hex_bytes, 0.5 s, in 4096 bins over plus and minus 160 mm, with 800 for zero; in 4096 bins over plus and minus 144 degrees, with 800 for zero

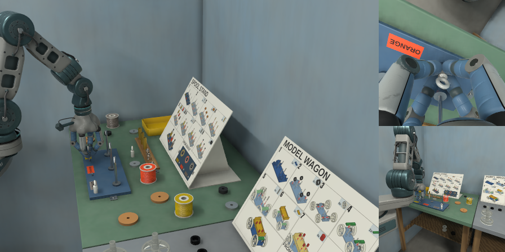R -377 692 1397, 1 100 3, 4 -3 100, 9, tips 0 -13 157, 14 0 157, 0 15 157, -14 0 157. Base. Camera 1544, 0 39 92, 100 0 0

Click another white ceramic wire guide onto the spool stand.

8007FA89E800800800FFF800800800800800800800800800800800800800800800
